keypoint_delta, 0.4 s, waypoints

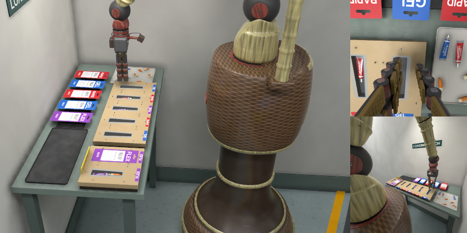R -196 793 1532, 1 100 -1, -2 1 100, 23. Camera 871, 2 54 84, 100 -3 0

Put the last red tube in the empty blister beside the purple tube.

R495514608502499501500499501
